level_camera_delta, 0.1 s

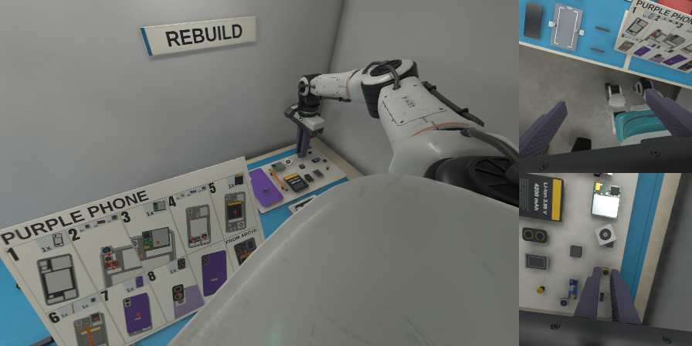R 159 533 665, 0 100 0, -47 0 88, 16. L -312 53 -57, 0 100 0, 63 0 78, 128. Base. Head -51 44. Camera 562, 0 69 72, 100 0 0

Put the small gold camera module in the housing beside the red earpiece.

R500501501500500500493 L500500500 B500500500
